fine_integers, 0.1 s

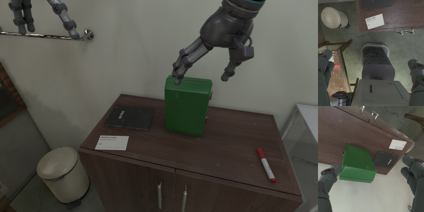R 555 -264 1174, 17 30 -94, -57 81 15, 107, tips 0 -62 147, 12 62 148, -12 62 148. L 482 90 1265, 0 0 -100, 0 -100 0, 126, tips 0 75 145, 12 -74 147, -12 -74 147. Camera 176 -311 1371, 73 31 -61, 37 -93 -2
55477,-26367,117447,-8342,27395,3461,10701,0,-6180,14739,1152,6231,14831,-1151,6231,14831,48205,8978,126496,-31408,0,17,12610,0,7514,14544,1151,-7405,14655,-1152,-7405,14655

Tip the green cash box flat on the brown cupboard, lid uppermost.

59902,-28021,115525,-11043,25099,4641,11978,0,-6882,14485,1151,6796,14641,-1152,6796,14641,48211,8985,126514,-31415,-1,9,12610,0,7514,14544,1151,-7405,14655,-1152,-7405,14655
